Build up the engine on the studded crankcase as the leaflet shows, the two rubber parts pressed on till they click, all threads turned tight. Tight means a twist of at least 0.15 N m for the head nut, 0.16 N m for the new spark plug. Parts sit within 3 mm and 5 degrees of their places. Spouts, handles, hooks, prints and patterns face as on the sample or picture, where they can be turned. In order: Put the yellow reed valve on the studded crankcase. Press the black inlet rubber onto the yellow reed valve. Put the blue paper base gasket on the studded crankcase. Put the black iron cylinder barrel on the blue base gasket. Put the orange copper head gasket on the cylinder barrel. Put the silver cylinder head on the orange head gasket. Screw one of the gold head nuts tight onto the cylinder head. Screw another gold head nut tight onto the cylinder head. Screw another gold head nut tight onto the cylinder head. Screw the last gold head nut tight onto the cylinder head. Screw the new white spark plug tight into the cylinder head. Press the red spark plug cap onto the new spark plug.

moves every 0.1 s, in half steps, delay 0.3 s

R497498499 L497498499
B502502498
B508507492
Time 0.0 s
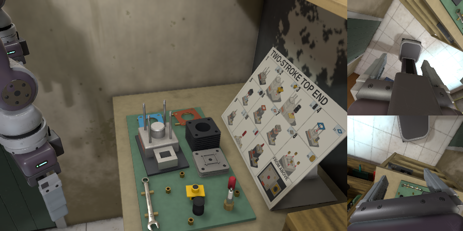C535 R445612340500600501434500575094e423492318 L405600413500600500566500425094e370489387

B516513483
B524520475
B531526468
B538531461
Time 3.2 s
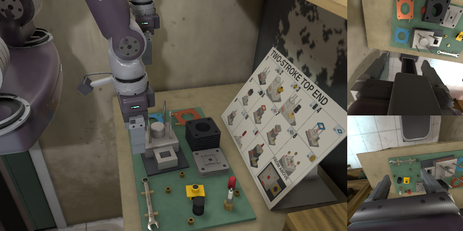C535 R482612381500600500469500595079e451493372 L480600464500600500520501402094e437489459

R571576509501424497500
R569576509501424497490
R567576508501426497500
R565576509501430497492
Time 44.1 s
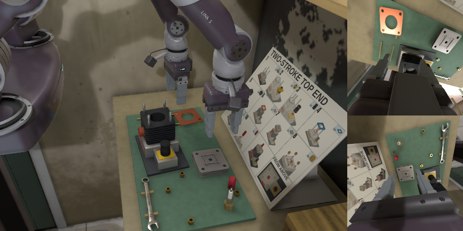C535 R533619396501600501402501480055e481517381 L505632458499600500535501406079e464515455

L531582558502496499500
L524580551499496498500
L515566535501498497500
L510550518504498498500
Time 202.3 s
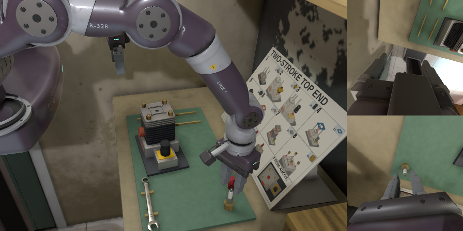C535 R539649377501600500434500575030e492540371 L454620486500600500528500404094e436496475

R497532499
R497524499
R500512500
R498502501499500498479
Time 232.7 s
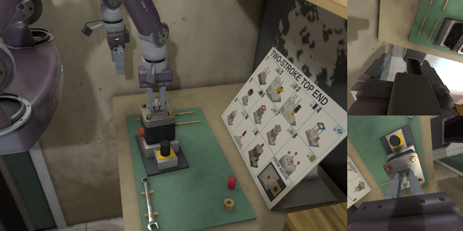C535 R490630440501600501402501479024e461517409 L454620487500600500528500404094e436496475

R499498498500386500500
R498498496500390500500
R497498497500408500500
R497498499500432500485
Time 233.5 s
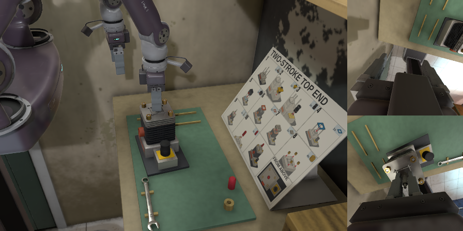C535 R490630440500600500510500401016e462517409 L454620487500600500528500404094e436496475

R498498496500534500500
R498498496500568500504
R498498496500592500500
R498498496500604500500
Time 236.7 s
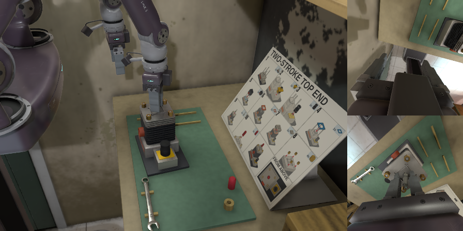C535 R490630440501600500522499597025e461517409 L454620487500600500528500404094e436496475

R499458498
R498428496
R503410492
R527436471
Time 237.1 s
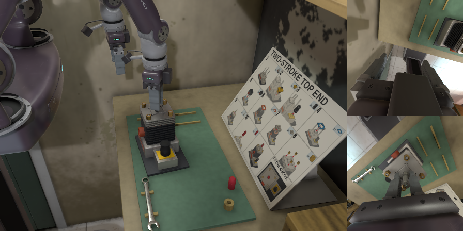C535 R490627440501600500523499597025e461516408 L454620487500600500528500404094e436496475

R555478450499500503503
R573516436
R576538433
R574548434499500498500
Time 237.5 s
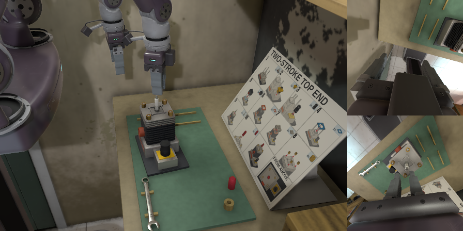C535 R494613436501600501523499597026e458507403 L454620486500600500528500404094e436496475

R568550436499500498503
R566552437
R568554436
R571556437
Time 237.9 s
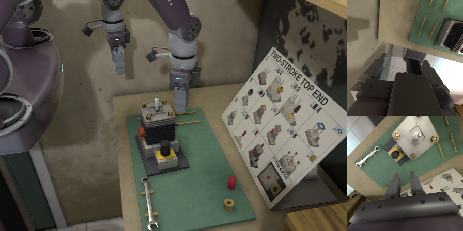C535 R511621423500600500523500597031e469513397 L455620486500600500528500404094e437496475

R569558438501500497503
R567560439
R566562441
R561562445
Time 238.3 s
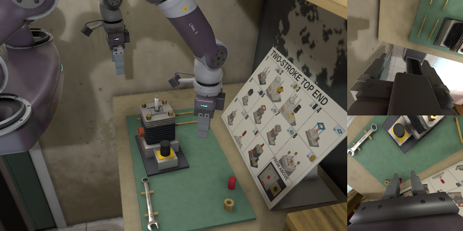C535 R525633410500600500523500597034e481524391 L454620486500600500528500404094e436496475

R555560450
R539550464
R521538478
R507526491
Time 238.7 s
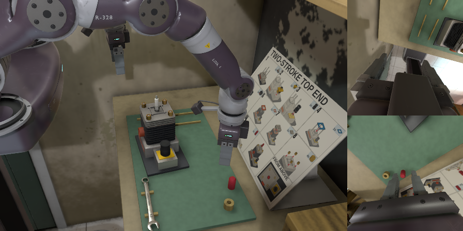C535 R539646398500600500523500597034e490539384 L454620486500600500528500404094e436496475

R501518497
R500508500
hold
hold
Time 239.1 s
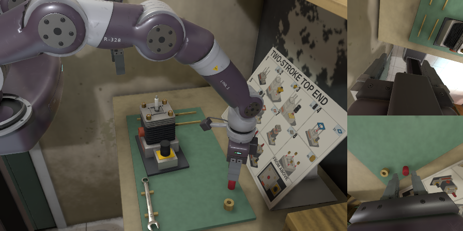C535 R544654394500600500523500597034e493550381 L454620486500600500529500404094e436496475

hold
hold
hold
R498498501
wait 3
R497506499
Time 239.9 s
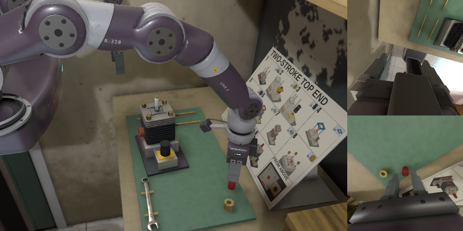C535 R544655394501600500523500597034e493551381 L454620486500600500528500404094e436496475

R497514499500502500500
R499522498
R500526500
R497530499
R497530499
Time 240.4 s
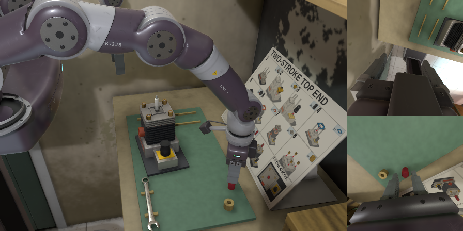C535 R544657394501600500523500597034e494552382 L454620486500600500528500404094e436496475

R497524499
R500514500
R497506499
hold
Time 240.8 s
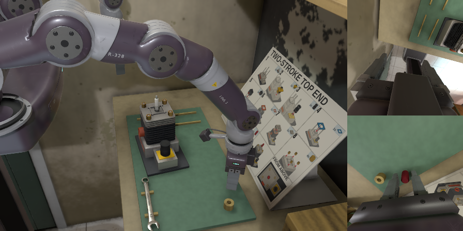C535 R544664394501600500524500597034e494559382 L454620486500600500528500404094e436496475

R497498499
hold
R500498500500500500483
hold
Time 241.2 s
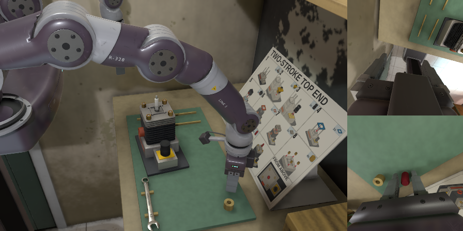C535 R544665394501600500524500597034e494561382 L454620486500600500528500404094e436496475

hold
R497498499
R497488499
R497470499
R488448507
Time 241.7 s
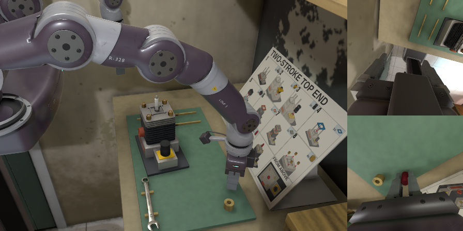C535 R544665394501600500524500597019e494561382 L454620486500600500528500404094e436496475

R468428522
R451420538
R441422549
R435428552
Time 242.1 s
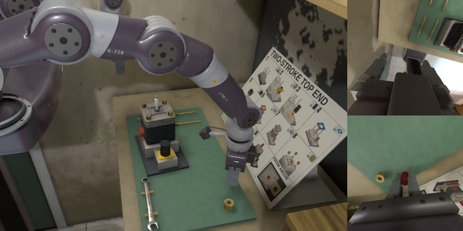C535 R543660395501600500524500597019e494555382 L454620486500600500528500404094e436496475

R433430553
R434432554
R432432555
R430434556
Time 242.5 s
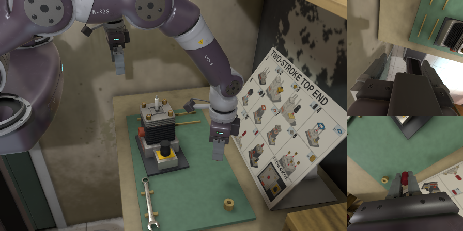C535 R532644405502600500524500597019e487535388 L454620486500600500529500404094e436496475

R430436556
R429436557
R429438557
R429442557
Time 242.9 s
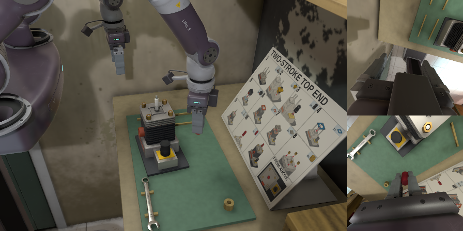C535 R518630416502600500524499597019e477521394 L454620486500600500528500404094e436496475

R428444559
R430454556
R439470550
R454492535
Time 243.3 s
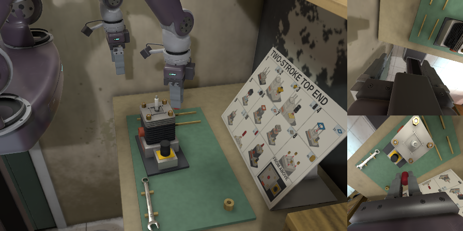C535 R504617429501600500524500597019e465510399 L454620486500600500528500404094e436496475

R477510517
R491518504
R497518499
R499512498
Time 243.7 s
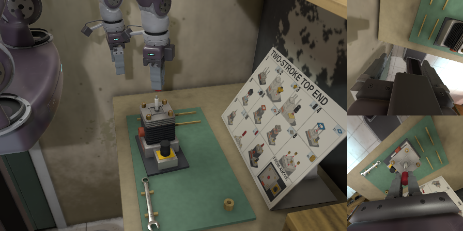C535 R491611439501600500524500597019e456505403 L454620487500600500528500404094e437496475

hold
R497498497
hold
hold
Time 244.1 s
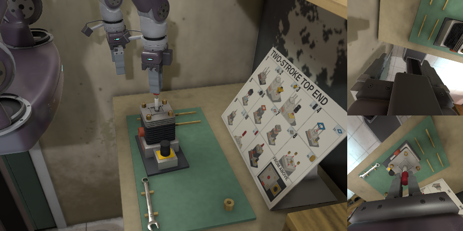C535 R490615440500600500524500597019e457508404 L454620486500600500528500404094e436496475

hold
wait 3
R498504496
R500512496
R500516496
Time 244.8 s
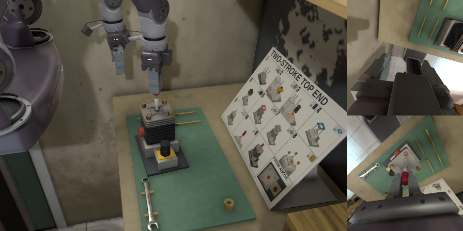C535 R490615440500600500524500597020e457507404 L454620487500600500528500404094e436496475

R498516496
R497516497
R497514499
hold
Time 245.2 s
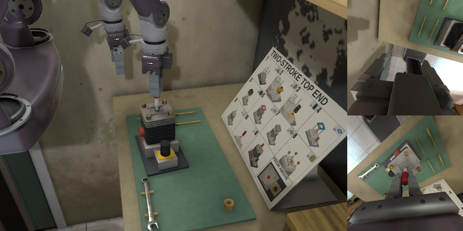C535 R491617440500600500523500597020e458509405 L454620487500600500528500404094e436496475

hold
hold
R499504498
R499502498
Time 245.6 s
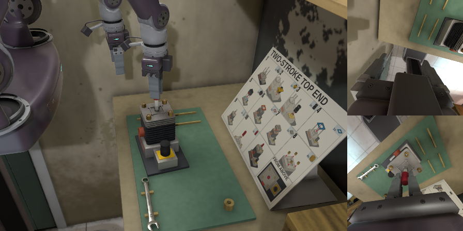C535 R490619440501600500524499597020e459510405 L454620486500600500528500404094e437496476

R497500499
hold
R498500501
R498502501
hold
R497504499
R499506498
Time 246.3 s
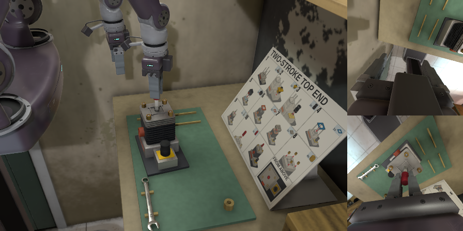C535 R490619440500600500524500597020e458510405 L454620486500600500528500404094e437496475

R498506496
hold
hold
hold
hold
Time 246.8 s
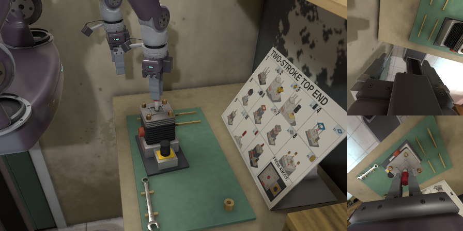C535 R491620440500600500523500597020e459511406 L454620487500600500528500404094e437496475

R499506498500500500490
R499514498500500500490
R498518496
R498520496
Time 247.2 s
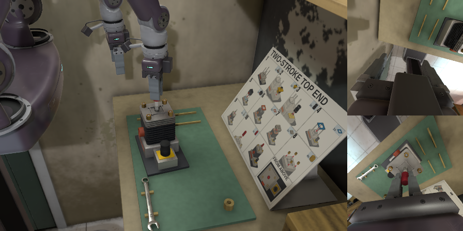C535 R490620440501600500524499597020e459511406 L454620487500600500528500404094e436496475

R498524496
R498530496
R498530496
hold
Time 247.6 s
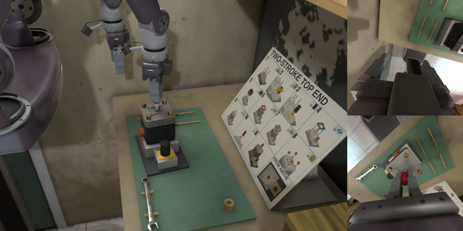C535 R490622440501600501523499597019e460512406 L454620486500600500528500404094e437496476

hold
R498520496
R498512496500500500508
R498504496
R498496496
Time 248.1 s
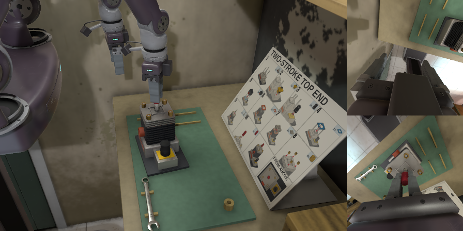C535 R490622440501600501524499597019e460513407 L454620486500600500528500404094e437496476

hold
hold
hold
hold
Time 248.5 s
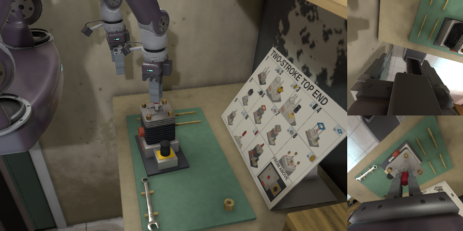C535 R490622440501600501523499597020e459512406 L454620487500600500528500404094e436496475

hold
R498496496500500500515
hold
R498496496
hold
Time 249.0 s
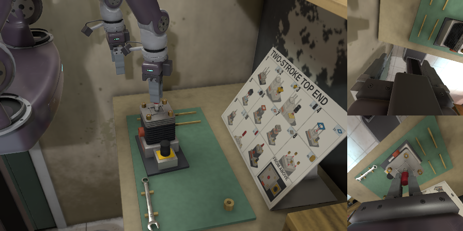C535 R490622440501600501523499597020e459512406 L454620487500600500528500404094e436496475

R499490498
R499476498
R497456493
R491438480
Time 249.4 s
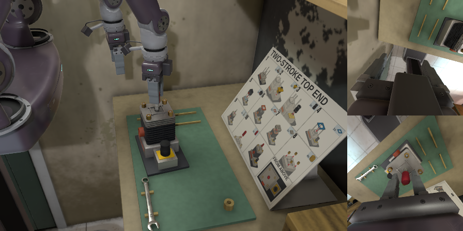C535 R490622440501600501524499597035e459512406 L454620486500600500528500404094e436496475

R483440461
R476460439
R473476427
R473484427498500501500
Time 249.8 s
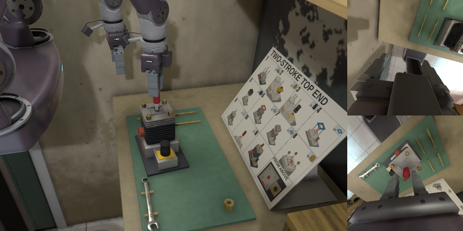C535 R490613438501600501523499597035e456506402 L454620487500600500528500404094e436496475

R478486440
R484490457
R490494476
hold
